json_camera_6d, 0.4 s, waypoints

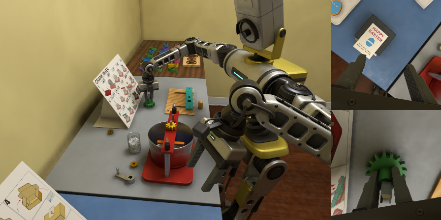R -98 -58 1390, -1 86 52, 94 -17 28, 21. L 79 148 536, -37 83 41, -37 -54 76, 64. Base. Camera 705, 0 -86 -52
{"right": {"position": [-0.098, -0.058, 1.390], "rotation": [-0.328, -0.491, 0.807, 0.945, -0.165, 0.283], "gripper": 0.021}, "left": {"position": [0.079, 0.148, 0.536], "rotation": [-0.852, -0.129, -0.507, -0.368, -0.540, 0.757], "gripper": 0.064}, "base": [0.000, 0.000, 0.000]}

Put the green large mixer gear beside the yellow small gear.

{"right": {"position": [-0.109, -0.064, 1.314], "rotation": [-0.327, -0.492, 0.807, 0.945, -0.164, 0.283], "gripper": 0.000}, "left": {"position": [0.079, 0.148, 0.536], "rotation": [-0.852, -0.129, -0.507, -0.368, -0.541, 0.756], "gripper": 0.064}, "base": [0.000, 0.000, 0.000]}
